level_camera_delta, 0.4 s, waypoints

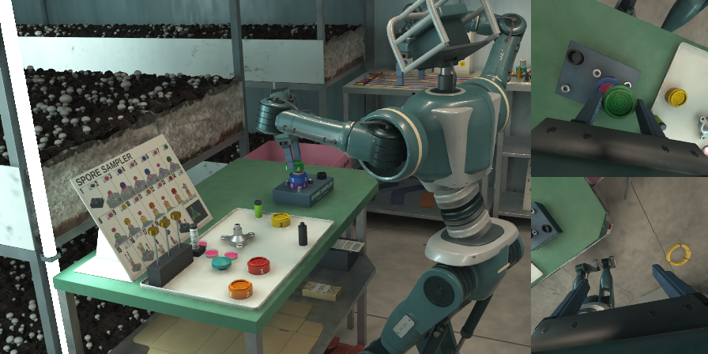R 454 446 2135, 0 100 0, 72 0 70, 110. L 56 658 1959, 16 99 -6, -34 -1 -94, 57. Base. Camera 1653, -2 34 94, 100 6 0

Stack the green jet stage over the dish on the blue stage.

R500500500500500500500 L499498525501500500497 B500500500
